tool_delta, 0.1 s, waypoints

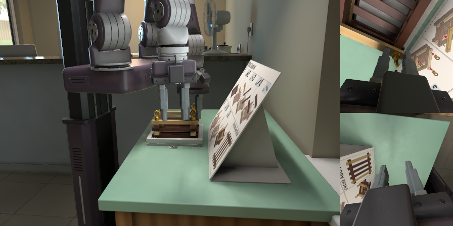R 6 164 631, 1 100 -1, -99 0 -16, 36. L 70 239 905, 0 100 1, 99 -1 17, 28. Base. Camera 338, -1 25 97, 100 2 0

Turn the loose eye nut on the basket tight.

R500500500 L500500500500500501500 B500501500
